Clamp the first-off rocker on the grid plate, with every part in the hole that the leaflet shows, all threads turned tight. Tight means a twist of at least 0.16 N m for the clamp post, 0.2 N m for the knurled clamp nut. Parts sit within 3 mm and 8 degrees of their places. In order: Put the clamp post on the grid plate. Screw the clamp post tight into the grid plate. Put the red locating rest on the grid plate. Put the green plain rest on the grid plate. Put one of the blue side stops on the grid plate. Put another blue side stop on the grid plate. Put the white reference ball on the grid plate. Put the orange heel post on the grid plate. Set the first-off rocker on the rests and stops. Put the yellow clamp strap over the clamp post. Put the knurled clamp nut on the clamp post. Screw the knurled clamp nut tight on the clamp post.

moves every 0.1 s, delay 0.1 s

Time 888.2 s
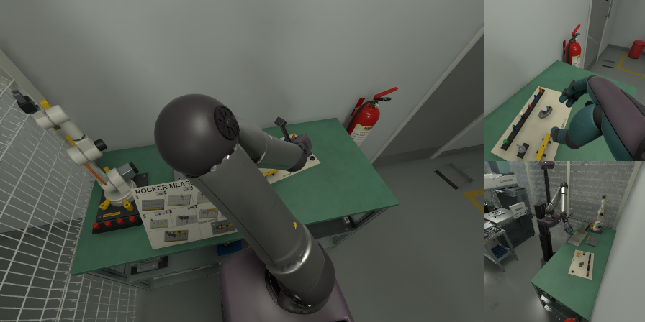C554 R546650376473581552585495552044t515517624i524576625m506576625r490540566l478539559e494548294 E489553

R490523516492479495500e514508532
R490523516493479495500
R490523516493479494500
R490523516493479493500
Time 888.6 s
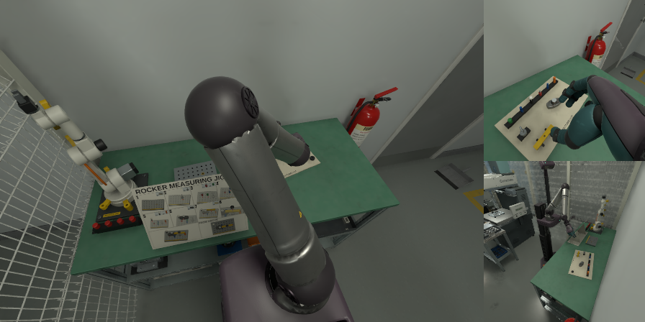C554 R542659382467587536569496573044t515517624i524576625m506576625r490540566l478539559e498552305 E489553

R489524516493479493500
R489523516494479493500e500520526
R489523516495479492500e497522526
R489523515496479492500e496523524
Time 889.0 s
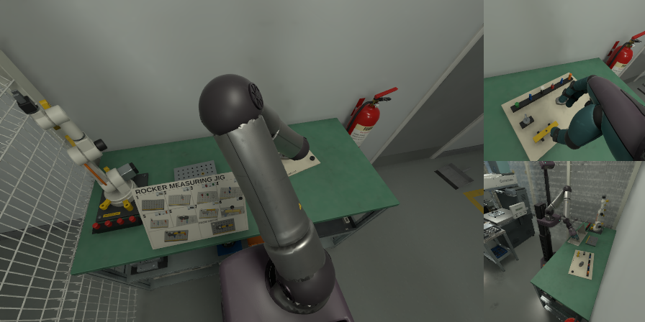C554 R538667387467592520548497588044t515517624i524576625m506576625r490540566l478539559e498558314 E489553

R488524515496479492500e496523523
R488524515497479491500
R488523516497479491500
R488523516498479491500
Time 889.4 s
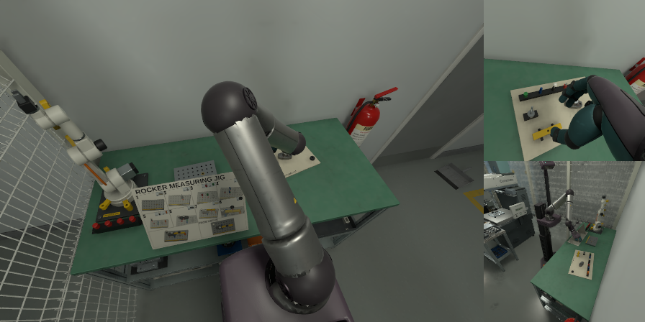C554 R534676392474596508523498597044t515517624i524576625m506576625r490540566l478539559e497566321 E489553

R488523516498479491500
R487524515499479491500
R487524515500479491500
R488524514501479491500e491529514
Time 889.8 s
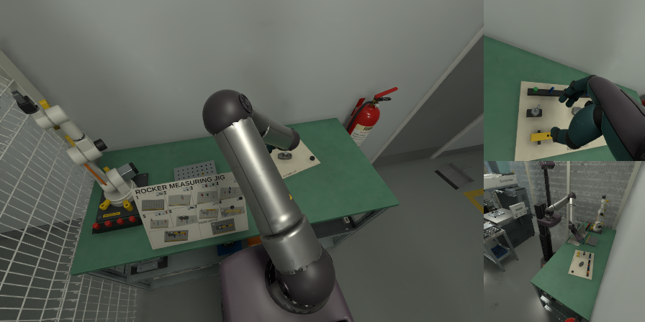C554 R529685397484599500497499600044t515517624i524576625m506576625r490540566l478539559e495575327 E489553

R487526515501480490500
R487527514502481491500
R491520510501486494500
hold
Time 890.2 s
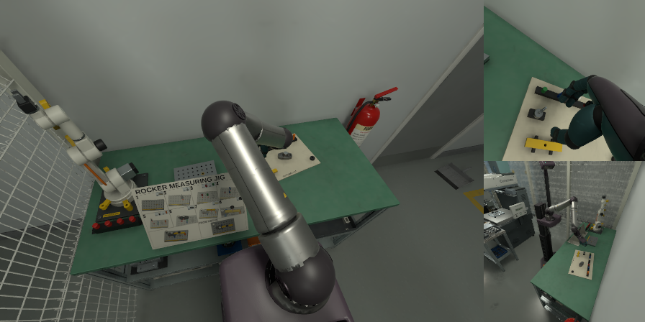C554 R525694403495600499473500596044t515517624i524576625m506576625r490540566l478539559e493584331 E489553

R500502501
hold
hold
hold
